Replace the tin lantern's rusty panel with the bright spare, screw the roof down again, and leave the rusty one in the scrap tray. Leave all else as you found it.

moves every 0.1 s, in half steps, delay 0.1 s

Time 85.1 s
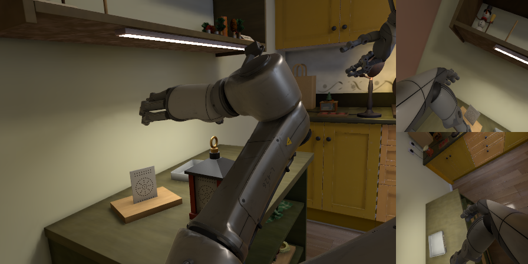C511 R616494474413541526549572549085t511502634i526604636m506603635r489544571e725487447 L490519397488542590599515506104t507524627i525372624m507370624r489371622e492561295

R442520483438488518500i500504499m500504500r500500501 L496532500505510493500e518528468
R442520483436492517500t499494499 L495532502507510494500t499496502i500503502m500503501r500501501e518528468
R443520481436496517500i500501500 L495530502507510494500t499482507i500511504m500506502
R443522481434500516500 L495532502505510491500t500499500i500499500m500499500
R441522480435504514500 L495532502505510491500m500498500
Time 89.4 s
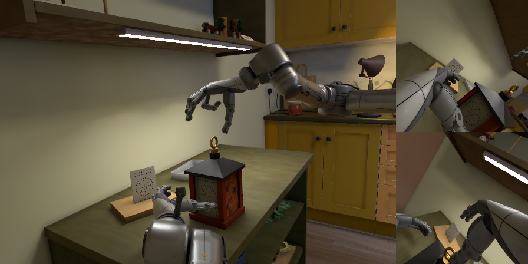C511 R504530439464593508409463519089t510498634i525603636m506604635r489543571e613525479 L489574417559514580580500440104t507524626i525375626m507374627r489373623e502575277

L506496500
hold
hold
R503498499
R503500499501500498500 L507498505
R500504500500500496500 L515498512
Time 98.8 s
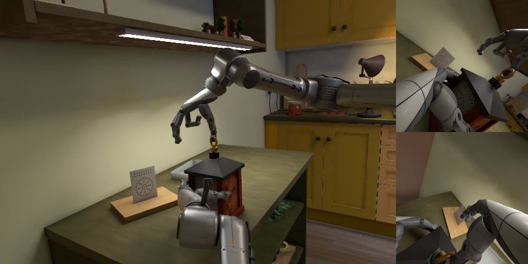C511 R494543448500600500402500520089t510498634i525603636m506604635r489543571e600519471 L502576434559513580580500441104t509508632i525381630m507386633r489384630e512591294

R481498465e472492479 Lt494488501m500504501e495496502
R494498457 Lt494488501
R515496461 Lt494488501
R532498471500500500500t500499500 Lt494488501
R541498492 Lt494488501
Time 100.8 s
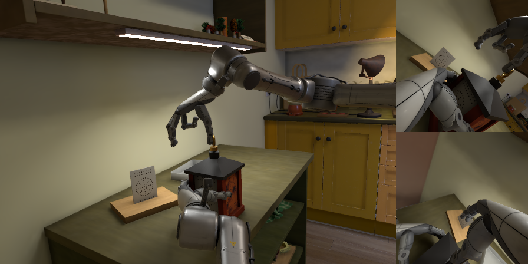C511 R493543439500600501402500520085t511502634i525603636m506604635r489543571e597518469 L503576434559513580580500441104t509509632i525382630m507386633r489384630e512591294

R523498536t499496499 Lt495488501
R506498543t499495499 Lt495488501
R486498538 Lt495488501
R473498528t500497500 Lt495488501
R466496507 Lt495489501
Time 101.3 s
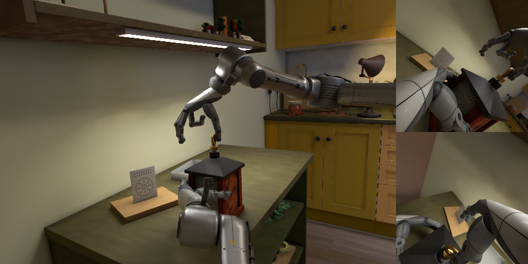C511 R497543447500600500402500520091t510496633i525603636m506604635r489543571e602518472 L503576434559513580580500441104t509508632i525381630m507386633r489384630e512591294

R464498487t500502501 Lt495488501
R473498469t501504501 Lt495488501
R488498457t501505501 Lt495488501
R509496459t501505501 Lt495489501i500510503
R526496465 Lt495489501
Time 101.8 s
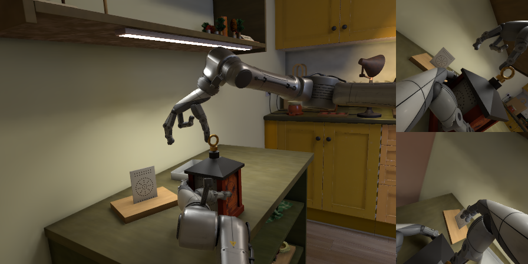C511 R489543443501600500402501520090t510498634i525603636m506604635r489543571e595517467 L502576434559513580580500441104t509508632i525382630m507386633r489384630e512591294

R538498484t500501500 Lt495488501
R542498501 Lt495488501i500509503r500509503
R535498519t500497499 Lt495488501
R526498533t499495499 Lt495488501m499504500r500510503
R510498536 Lt495488501r500508502
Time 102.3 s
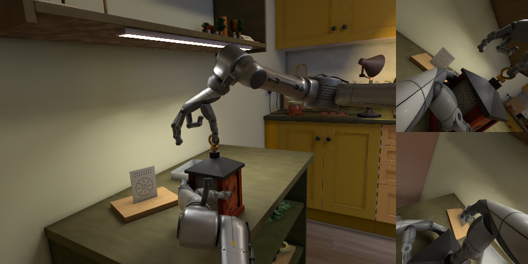C511 R497542440500600500402500520086t511502634i525603636m506604635r489543571e599518471 L503576434559513580580500441104t509508632i525382630m507386634r489384631e512591294

R498498529 Lt496488501
R494498515 Lt496488501
R498498506 Lt496488501
R502496501 Lt496488501m500504501
Lt496489501
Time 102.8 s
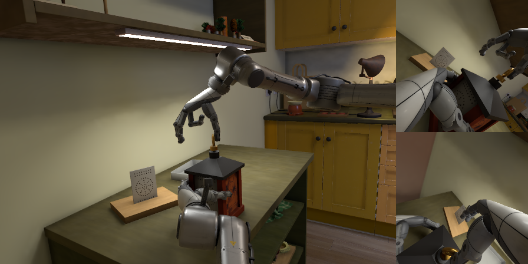C511 R497542446500600500402500520089t510498634i525603636m506604635r489543571e601518472 L503576434559513580580500441104t509508632i525382630m507386633r489384631e512591294

Lt496489501
R499498504 Lt496489501
R495498509 Lt496488501
R488498508 Lt496488501
R481498506 Lt496488501
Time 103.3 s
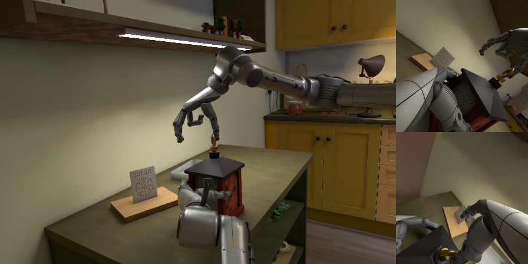C511 R496542447500600500402500520089t510498634i525603636m506604635r489543571e601518472 L503576434559513580580500441104t509508632i525382630m507385634r489384631e512591294

R474498495 Lt496489501
R470498483 Lt496489501
R479498469e475494482 Lt496489501
R493498461 Lt496488501
R514496462 Lt496488501
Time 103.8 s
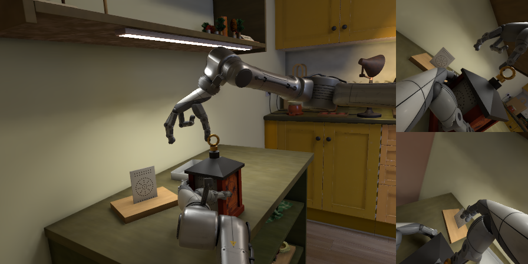C511 R490542445501600500402501520089t510498634i525603636m506604635r489543571e595517468 L502576434559513580580500441104t509508632i525382630m507385634r489384631e512590294

R529498468 Lt496488501
R537498486 Lt496489501
R540498502 Lt496488501
R535498521 Lt496488501
R524498532 Lt496488501
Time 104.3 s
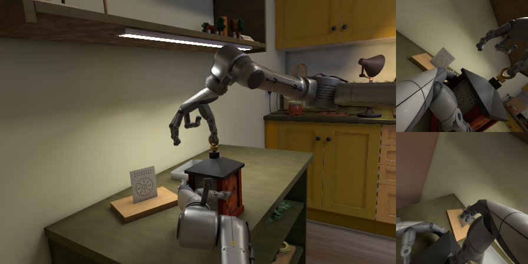C511 R495542439500600501402500520089t510498634i525603636m506604635r489543571e598518470 L502576434559513580580500441104t509508632i525382630m507385634r489384631e512590294

R508498535 Lt496488501
R496496528 Lt496488501
R494498515 Lt496488501
Lt496488501
R502498501 Lt496488501
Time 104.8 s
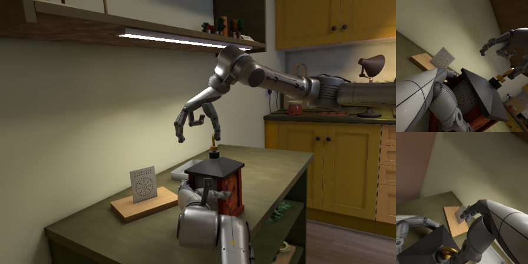C511 R497542446500600500402500520089t510498634i525603636m506604635r489543571e602518472 L503576434559513580580500441104t509508632i525382630m507385634r489384631e512590294

Lt496488501
Rt500502500m500499500 Lt496488501
R505498498t501505500i500496500m500495500 Lt496488501
R507498498t501509500i500493500m500492500 Lt496488501
R511498500t502510500i500490500m500489500 Lt496488501
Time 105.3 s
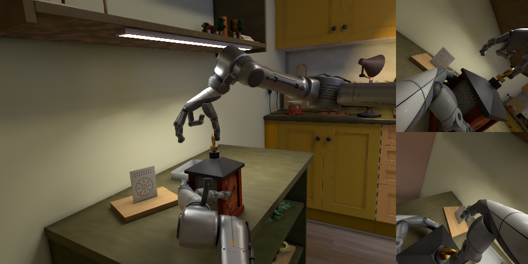C511 R497542447500600500402500520088t510499634i525603636m506604635r489543571e602518472 L503576434559513580580500441104t509508632i525382630m507385634r489384631e512590294

R515500499t502511500i500489500m500489500 Lt496488501
R520502497499500502500t502511500i500489500m500489500 Lt496488501
R522504493t502511501i500489500m500489500 Lt496488501
R522508491501500503500t502510501i500489500m500489500 Lt496488501
R524508487500500504500t501509500i500495500m500495500 Lt496488501
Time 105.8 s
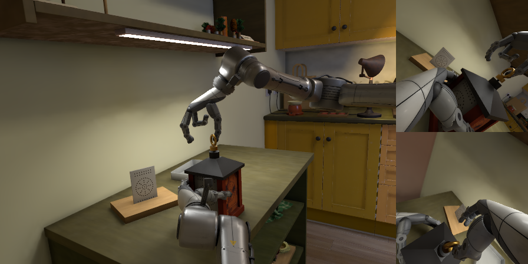C511 R500543446499600500402499520054t513516634i525586636m506586635r489543571e605519474 L503576434559513580580500441104t509508632i525382630m507385634r489384631e512590294

R526508488500500504500t500502500i500495500m500495500 Lt496488501
R526508488500500504500t501503500i500496500m500497500 Lt496488501
R523510489t500502499 Lt496488501i499510503
R519510490501500503500t500501500e514504507 Lt496488501
R513510494t500501500e507502505 Lt496488501
